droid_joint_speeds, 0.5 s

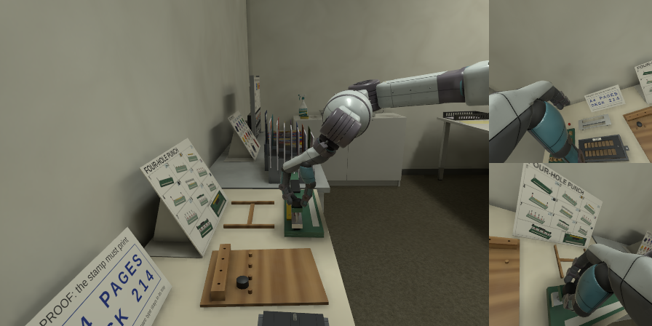R joints 103 63 -89 124 43 -95 108, 653 -318 121, 2 2 -100, 69 -72 0, 20, tips 21 36 152, 34 77 154, 8 76 154. L joints 137 41 -71 99 76 -103 61, 725 149 590, 0 0 -100, -99 -12 0, 119, tips 22 14 152, 30 -130 154, 6 -130 154. Torso joints 448. Camera 868 541 479, -7 -96 -26, -100 8 -4

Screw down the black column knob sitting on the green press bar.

[-0.06, -0.18, 0.10, -0.16, 0.22, -0.42, 0.59, 0.82, -0.003, -0.025, 0.006, 0.002, 0.011, 0.002, -0.001, 0.009, 0.003, 0.00, 0.00, 0.00, 0.00, 0.00, 0.00, 0.00, 0.00, 0.000, 0.000, 0.000, 0.000, 0.000, 0.000, 0.000, 0.000, 0.000, 0.002]
